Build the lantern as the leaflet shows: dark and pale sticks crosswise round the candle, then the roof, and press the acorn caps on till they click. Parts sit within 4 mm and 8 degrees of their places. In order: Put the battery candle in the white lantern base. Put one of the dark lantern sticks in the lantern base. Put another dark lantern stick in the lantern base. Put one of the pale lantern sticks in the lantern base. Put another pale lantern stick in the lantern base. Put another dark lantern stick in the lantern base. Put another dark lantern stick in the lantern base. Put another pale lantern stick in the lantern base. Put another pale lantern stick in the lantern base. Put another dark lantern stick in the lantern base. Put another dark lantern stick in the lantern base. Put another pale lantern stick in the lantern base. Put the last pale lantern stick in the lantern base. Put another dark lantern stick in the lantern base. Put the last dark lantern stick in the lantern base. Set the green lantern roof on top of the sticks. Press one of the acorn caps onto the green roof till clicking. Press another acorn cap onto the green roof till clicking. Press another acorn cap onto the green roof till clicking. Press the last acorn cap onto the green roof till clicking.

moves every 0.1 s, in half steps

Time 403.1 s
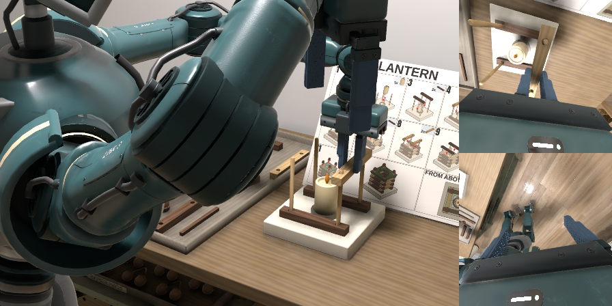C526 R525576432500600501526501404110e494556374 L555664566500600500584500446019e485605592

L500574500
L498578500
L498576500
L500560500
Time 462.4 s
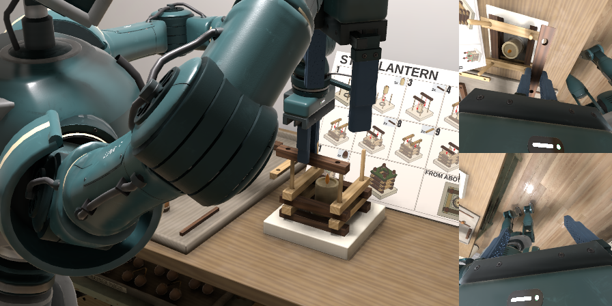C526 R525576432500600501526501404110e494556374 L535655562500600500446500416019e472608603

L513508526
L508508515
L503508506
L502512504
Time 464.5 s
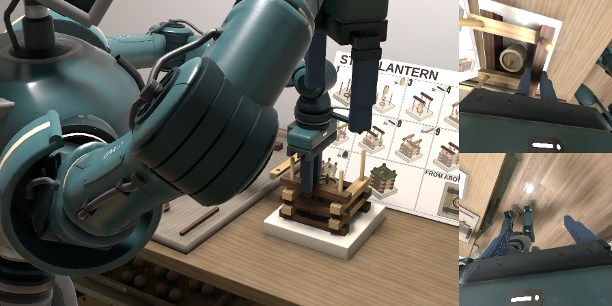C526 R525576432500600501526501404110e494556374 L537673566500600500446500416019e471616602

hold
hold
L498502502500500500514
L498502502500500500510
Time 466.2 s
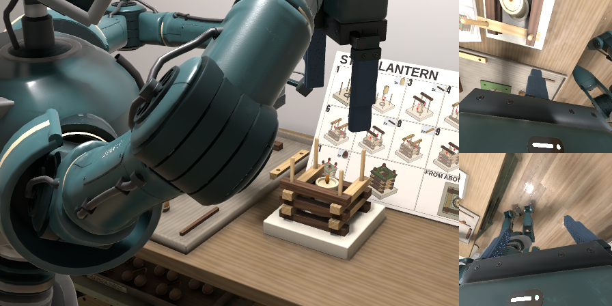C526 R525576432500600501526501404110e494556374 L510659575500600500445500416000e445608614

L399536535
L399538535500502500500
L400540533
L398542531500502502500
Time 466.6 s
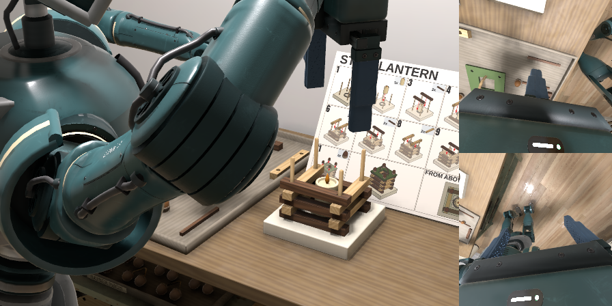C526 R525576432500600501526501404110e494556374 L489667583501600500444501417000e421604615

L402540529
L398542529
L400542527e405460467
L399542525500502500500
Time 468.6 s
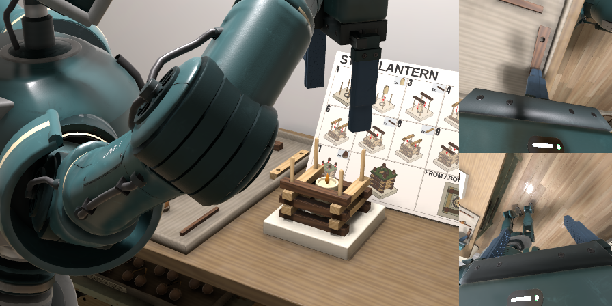C526 R525576432500600501526501404110e494556374 L431689593500600500442500418000e380579594

L510510499500502500500
L516520498
L514526498500502500500
L506526499
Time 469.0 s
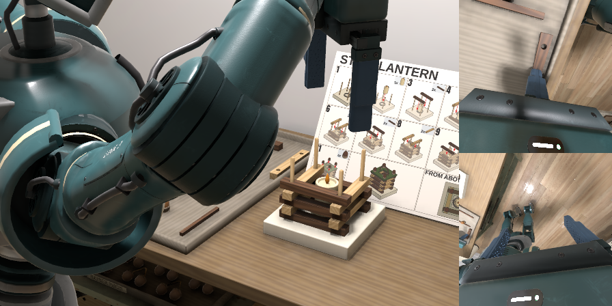C526 R525576432500600501526501404110e494556374 L434694592500600500441500419000e383582597

L504516502
L505506507
L507506511
L509506513
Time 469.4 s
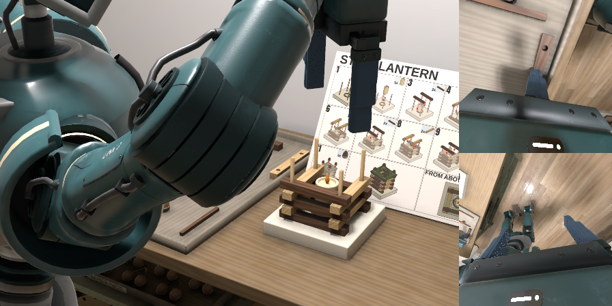C526 R525576432500600501526501404110e494556374 L435694593500600500441500419000e384583599

L509506513
L505504511500500502529
L501492508
L495482506
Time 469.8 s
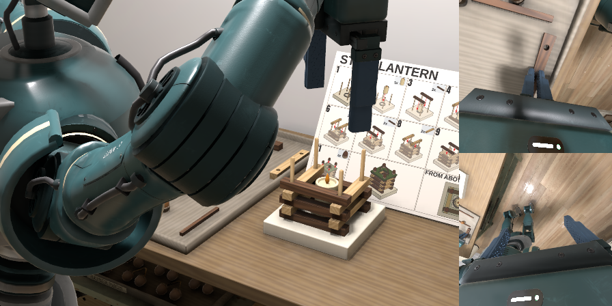C526 R525576432500600501526501404110e494556374 L436693595500600500441499419012e385584599

L488476503
L484478502
L488488503
L496496502
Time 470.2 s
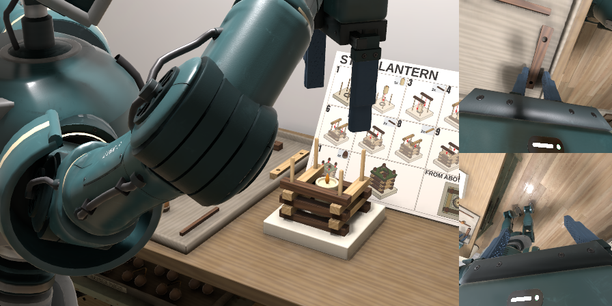C526 R525576432500600501526501404110e494556374 L433689596500600500441500419029e382580596

hold
hold
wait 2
L500516498500506500500e501514506
L500532498500510500500
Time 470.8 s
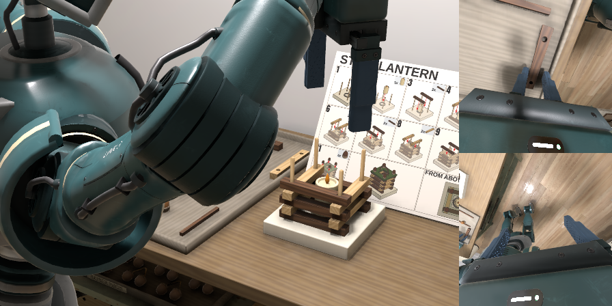C526 R525576432500600501526501404110e494556374 L433691596500600500440500420029e382581596

L502536500
L500530500
L500516500
hold
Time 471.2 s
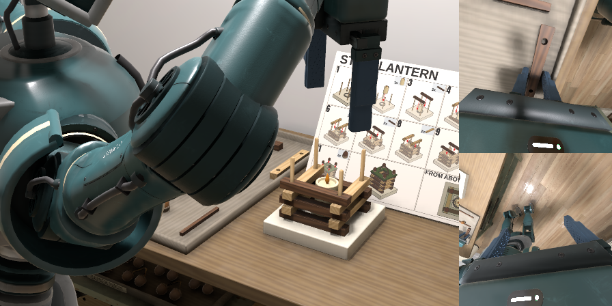C526 R525576432500600501526501404110e494556374 L433697596500600500438500422029e385584599

hold
L500500500500500500471
hold
hold
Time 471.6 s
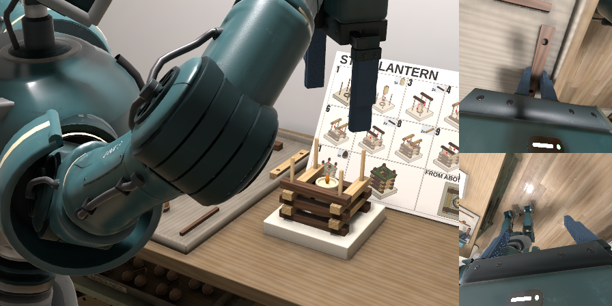C526 R525576432500600501526501404110e494556374 L433697596500600500438500422020e385584599

hold
hold
hold
L504474498
L514446498
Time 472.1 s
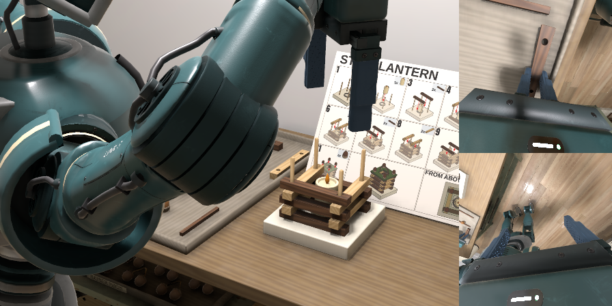C526 R525576432500600501526501404110e494556374 L434693596500600500438500422019e384583599

L539430496
L563428493500498500500e496504498
L582430491e508520515
L590436488500496498500e527530529
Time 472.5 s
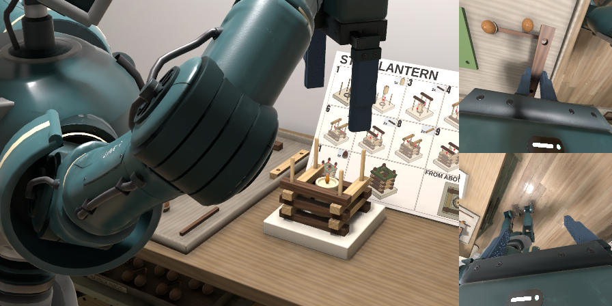C526 R525576432500600501526501404110e494556374 L445679594500600500438500421019e383583598

L594442488e544540539
L596448489500498500500
L600450489500498500500
L602454489500496500500
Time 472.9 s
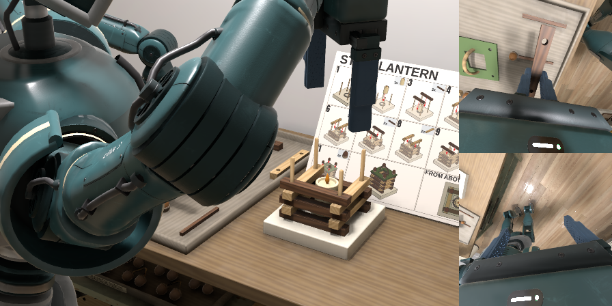C526 R525576432500600501526501404110e494556374 L468666591500600500440500420019e395592607

L600460487
L602462487500498500500
L604464487500496498500
L604468487
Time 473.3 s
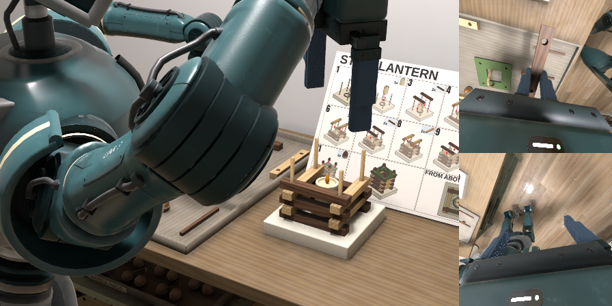C526 R525576432500600501526501404110e494556374 L490658589500600500442500419019e417602615

L604472487500498498500e612528506
L604476487500498500500
L606480488500496500500
L608484486
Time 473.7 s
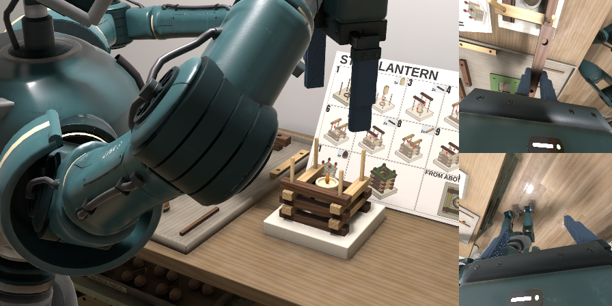C526 R525576432500600501526501404110e494556374 L513653586499600499444499417019e441608614

L608488486500498498500
L608496486500498498500
L606506488502498498500
L602514489502498498500
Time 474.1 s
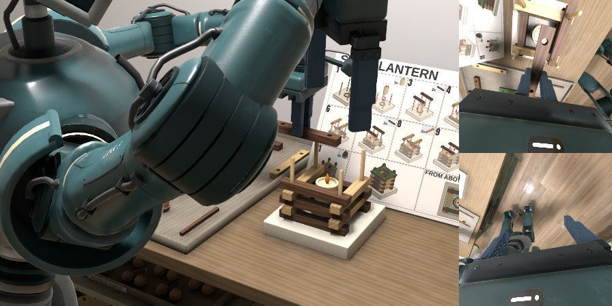C526 R525576432500600501526501404110e494556374 L536652583499600500445499417019e463610607

L583516491
L559518493500498498500
L530512497
L510506501
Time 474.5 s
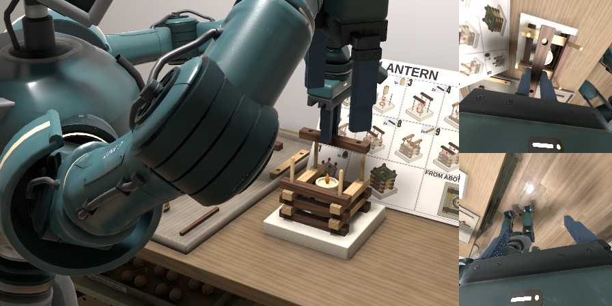C526 R525576432500600501526501404110e494556374 L547655581500600500446500416019e475611600

hold
hold
L510502515e504490498
L519504528
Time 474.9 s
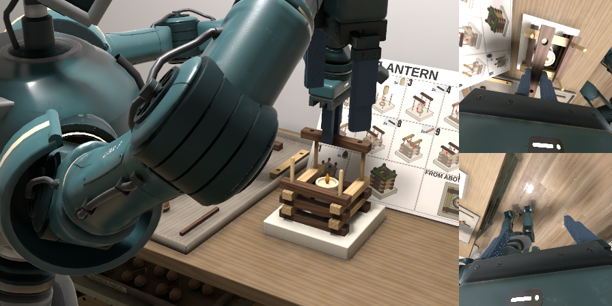C526 R525576432500600501526501404110e494556374 L548655584500600500446500416019e475611600

L517504526
L510506515
L505508509
L502512504
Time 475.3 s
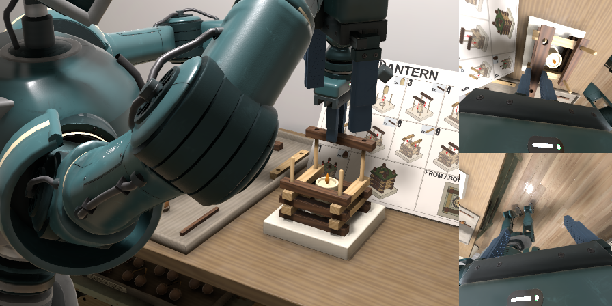C526 R525576432500600501526501404110e494556374 L550657587500600500446500416019e477610599

L500518502
L500518500
L500510500
hold
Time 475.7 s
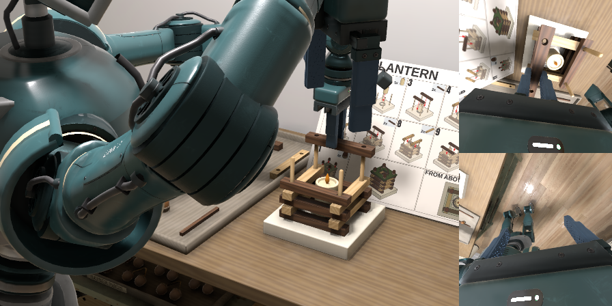C526 R525576432500600501526501404110e494556374 L550660587500600500446500416019e476611599

L500500500
hold
L500504500
L500516500
L500532500
L500548500
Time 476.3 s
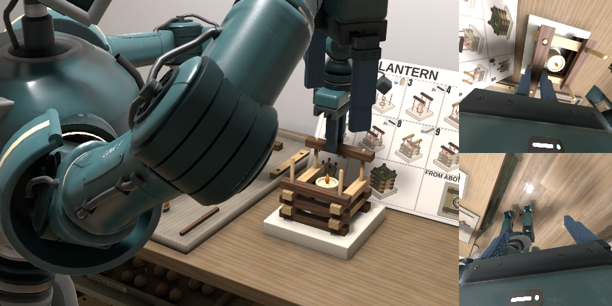C526 R525576432500600501526501404110e494556374 L550663587500600500446500416019e476613599

L500556500
L500550500
L500536500
L500518500
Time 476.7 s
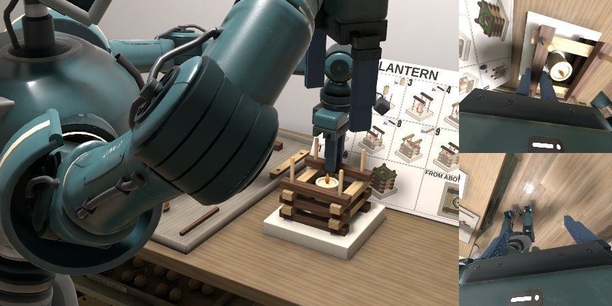C526 R525576432500600501526501404110e494556374 L551673587500600500446500416019e476617598

hold
hold
hold
L500502500500500500514
L500502500500500500510
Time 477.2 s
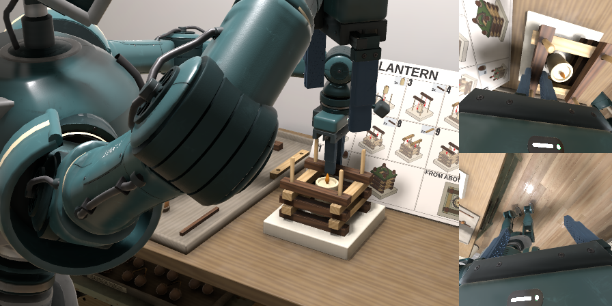C526 R525576432500600501526501404110e494556374 L551674587500600500446500416019e476618597

hold
hold
L500484500
L500458500
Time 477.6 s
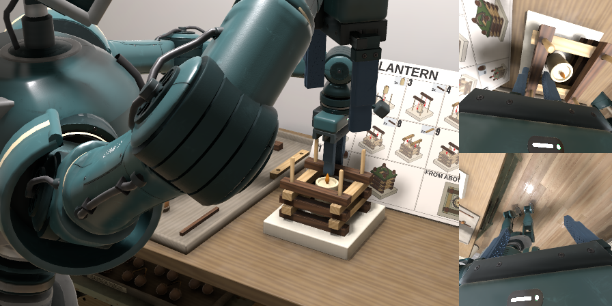C526 R525576432500600501526501404110e494556374 L550673587500600500446500416029e476617598

L500434502
L498418502
L478424514500490500500
L450444537500474500500e449472539
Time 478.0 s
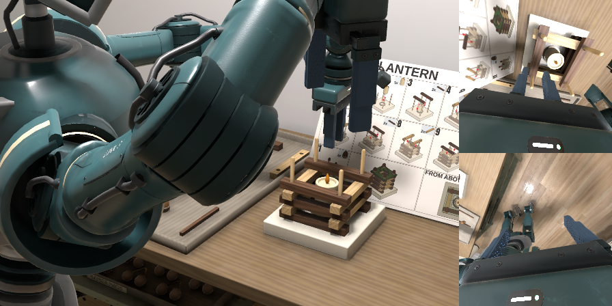C526 R525576432500600501526501404110e494556374 L549658588500600500448500414029e475612600

L428472554500464500500
L417490559500462500500
L417502559500462500500
L417510557500462502500
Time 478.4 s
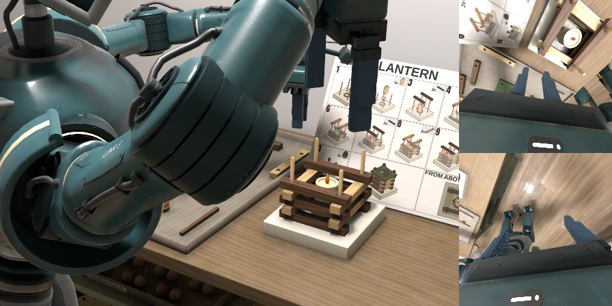C526 R525576432500600501526501404110e494556374 L532654600501600500474501404029e458609610

L417516557500462502500
L419518557500462500500
L419522557500462500500
L419524559500462502500
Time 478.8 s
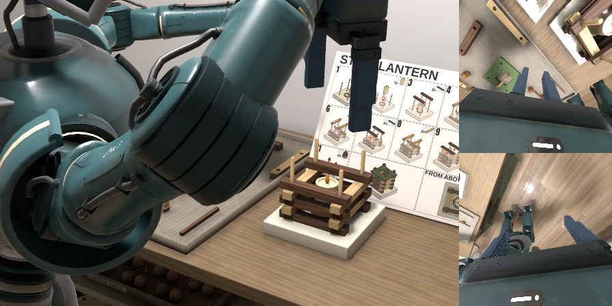C526 R525576432500600501526501404110e494556374 L514658613500600500502500400029e439608615

L419524557500462502500
L421526558500462500500
L419528557500462500500
L419528555500462500500
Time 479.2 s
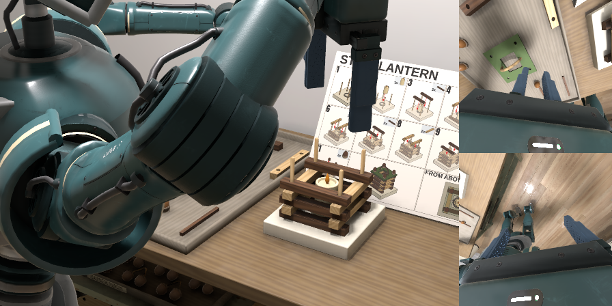C526 R525576432500600501526501404110e494556374 L497664625500600500531500405029e423605615

L421528556500462500500
L421528558500462500500
L419528557500462500500
L419530557502462500500
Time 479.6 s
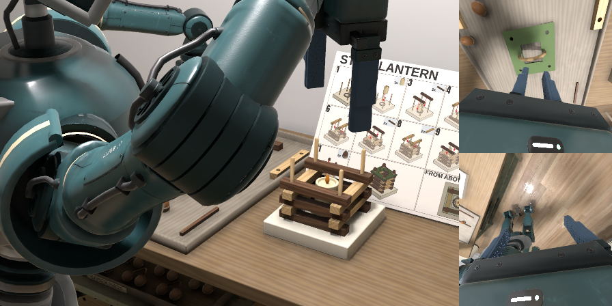C526 R525576432500600501526501404110e494556374 L480670637500600499556499417029e411599613

L419530555502462500500
L421530556500462500500
L419530557500462500500e473490491
L421528556500462500500
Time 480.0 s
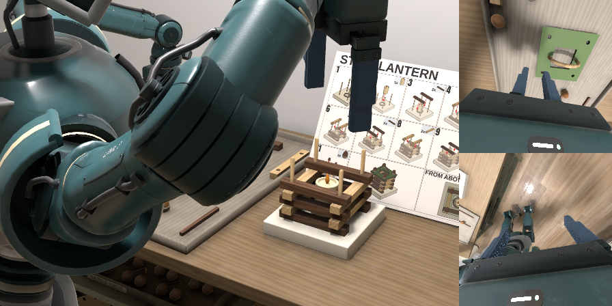C526 R525576432500600501526501404110e494556374 L463677650500600500577500437029e404595611

L419528557500462500500
L419528555500462502500
L428522550502466500500
L441516542502472500500
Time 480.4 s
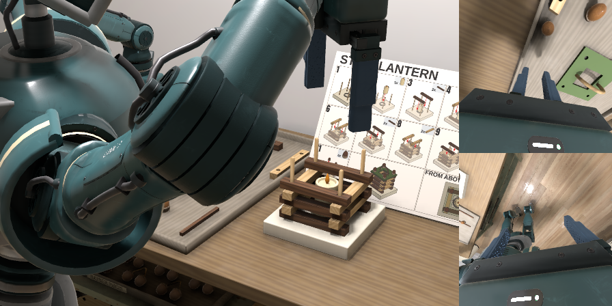C526 R525576432500600501526501404110e494556374 L446683662500600500592500461029e402595610

L461510528500482500500
L485506512500492500500
L498502502
hold
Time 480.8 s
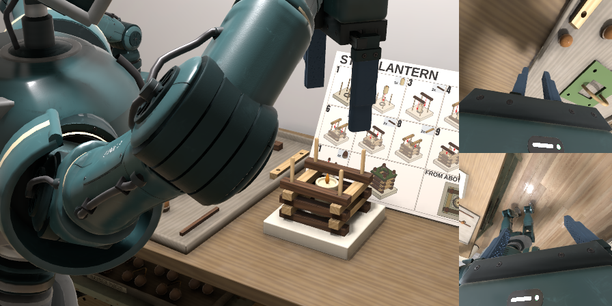C526 R525576432500600501526501404110e494556374 L441684665501600500595499469029e402595611

hold
B499501499
B496505495
B492511488
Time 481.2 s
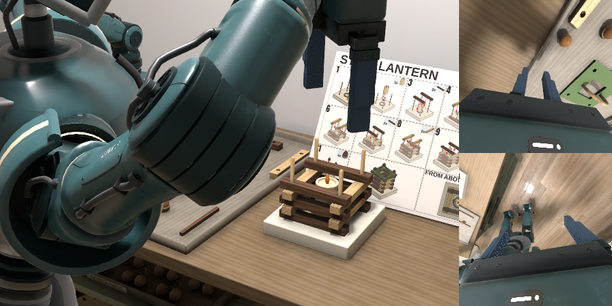C526 R525576432499600501526501403110e493556374 L442684666500600500595500468029e402595611

B489517481
B486523476
B483527472
B480531468
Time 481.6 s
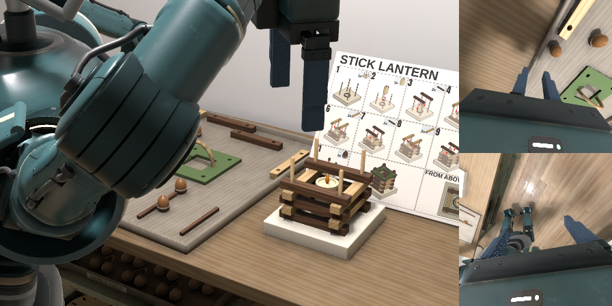C526 R513576433500600501519501402110e478556378 L446684672500600500592500462029e403595620

B478534464
B477536462
B477537461
B478536461
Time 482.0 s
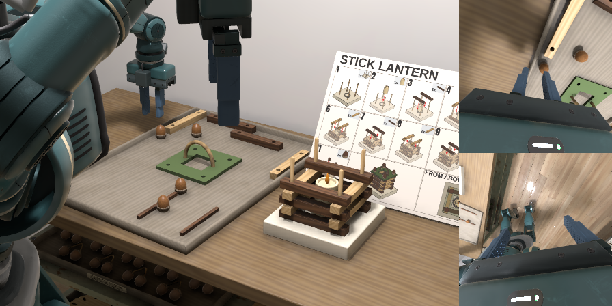C526 R494576437500600501508501400110e453556386 L454684682500600500587500452029e406595635

B478536462
B479534464
B481530468
B483526472
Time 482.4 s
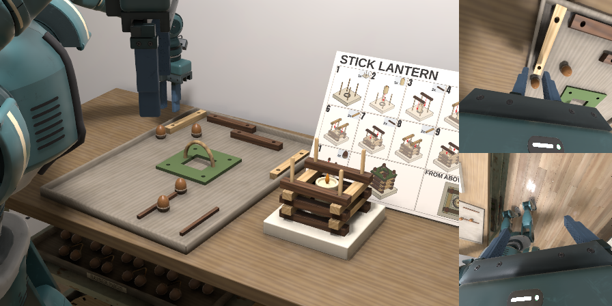C526 R477576443500600501497501400110e430556396 L464684690500600500582500442029e411595649

B486522477
B489516482
B493511488
hold
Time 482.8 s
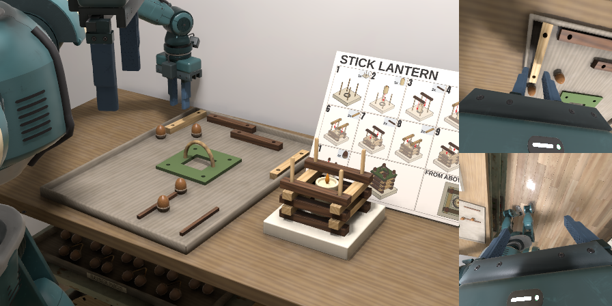C526 R468576447500600501491501400110e419556402 L469684694500600500578500438029e414595656

hold
hold
hold
hold
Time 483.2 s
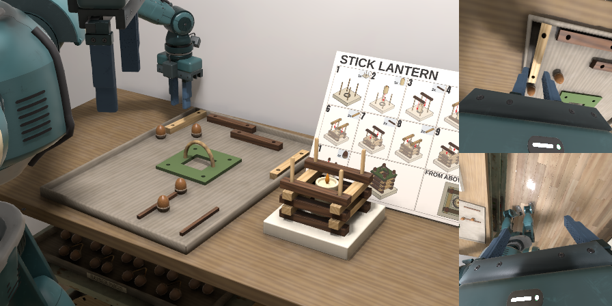C526 R468576446500600501491501400110e419556402 L469684694500600500578500438029e414595656

hold
hold
L500500500500500500471
hold
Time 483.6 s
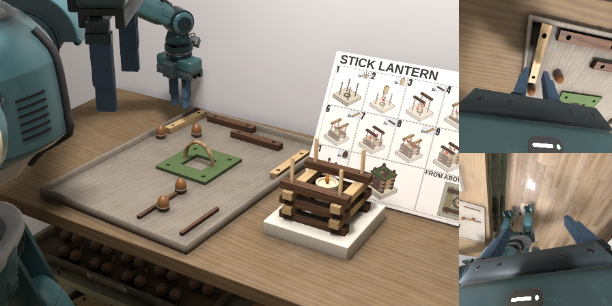C526 R468576446500600501491501400110e419556402 L469684694500600500578500438022e414595656

hold
hold
hold
hold
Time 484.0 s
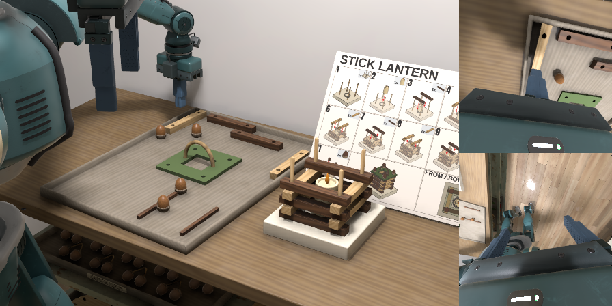C526 R468576446500600501491501400110e419556402 L469684694500600500578500438000e414595656

hold
L504508502
L508518505
L511524507
L511524507
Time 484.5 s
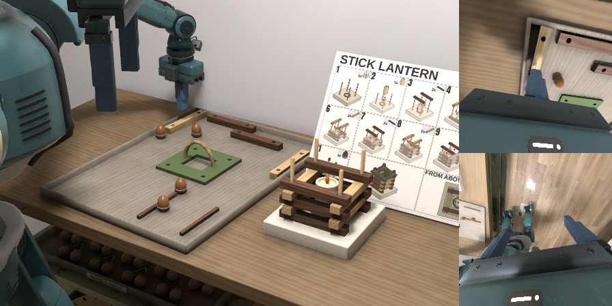C526 R468576446500600501491501400110e419556402 L471687695500600500578500438000e417597656

L509524507
L509524505
L508526503
L504524502
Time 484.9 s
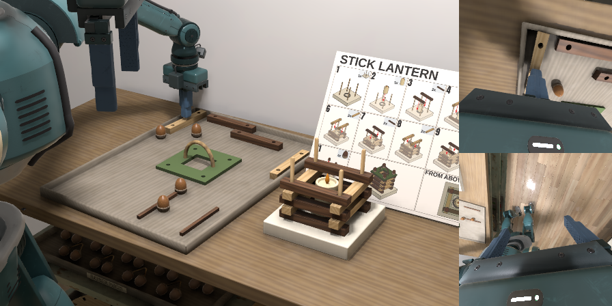C526 R468576446500600501491501400110e419556402 L473693696500600500578500438000e421600656

L504516498
L507506495
L509506493
L511506491
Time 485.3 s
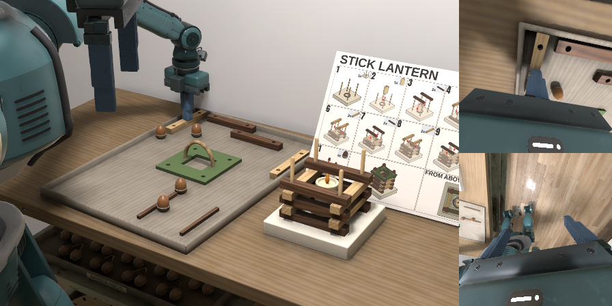C526 R468576446500600501491501400110e419556402 L474694696500600500578500438000e422601656

L511506491
L511506489500500500529
L507496491
L501484494
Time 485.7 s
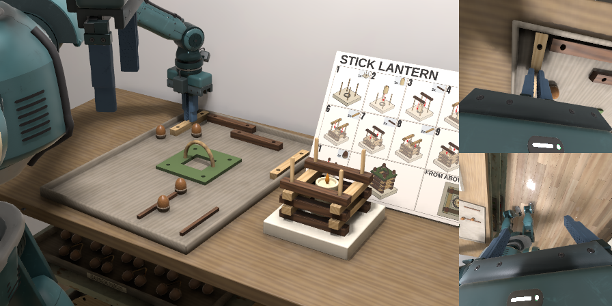C526 R468576446500600501491501400110e419556402 L475694694500600500578500438012e422601656

L492476497
L485476492
L489486493
hold
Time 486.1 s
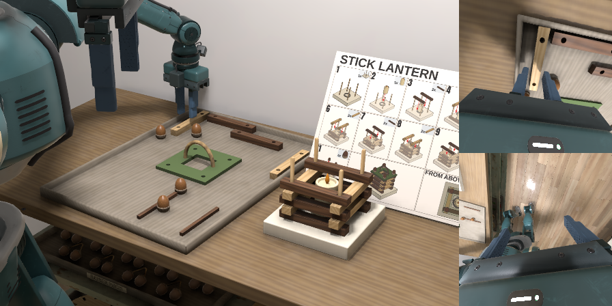C526 R468576446500600501491501400110e419556402 L473690693500600500578500438029e418598656

L500500500
hold
hold
L500510500500494500500
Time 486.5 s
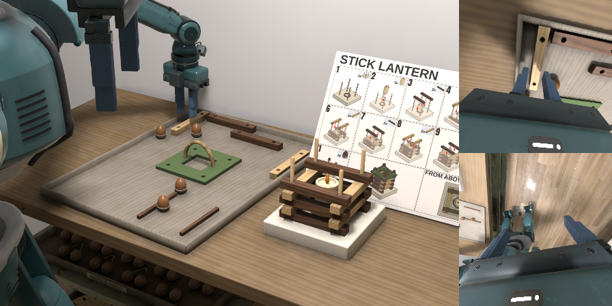C526 R468576446500600501491501400110e419556402 L473690693500600500579500438029e418598656

L502526498500486500500
L504534496500488502500
L502530498500494502500
L500518500500498500500
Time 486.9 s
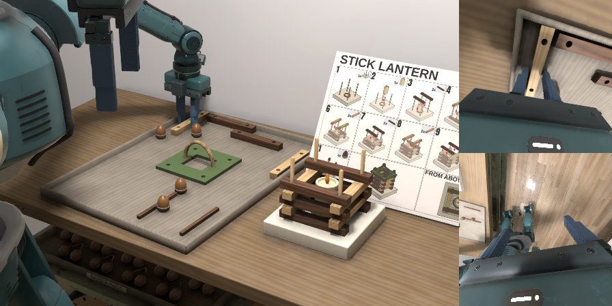C526 R468576446500600501491501400110e419556402 L474696693499600500583500444029e422601656

L498508500
hold
L500500500500500500471
hold
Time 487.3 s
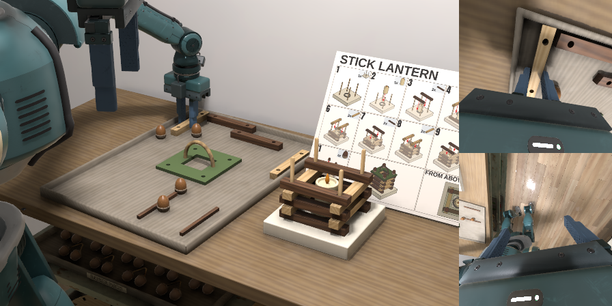C526 R468576446500600501491501400110e419556402 L473696693500600500583500444020e422601656

hold
hold
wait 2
L503472494
L510444485
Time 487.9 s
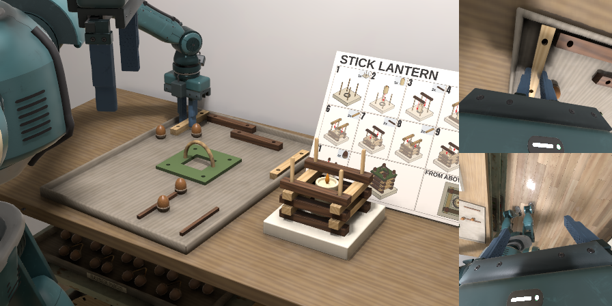C526 R468576446500600501491501400110e419556402 L474694692500600500583500444019e421600656

L522428464
L535426440
L543432424
L545440419
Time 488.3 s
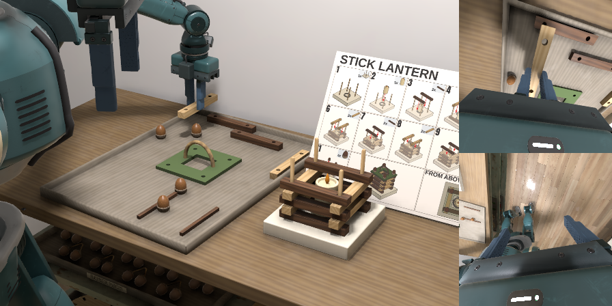C526 R468576446500600501491501400110e419556403 L480679681500600500583500444019e415595656

L550448415
L552452413
L552458409500498500500
L553462407
